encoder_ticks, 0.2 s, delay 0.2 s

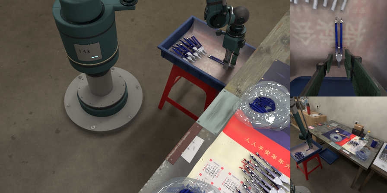R joints -80 52 164 -3 85 34, 178 734 536, 7 8 -99, -72 69 0, 41. Torso joints 48. Camera 1083 197 1635, -55 5 -83, 9 100 0
1138,2638,3908,2010,3014,2436,41,48

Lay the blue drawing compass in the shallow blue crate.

1138,2584,3871,2010,3009,2436,41,48
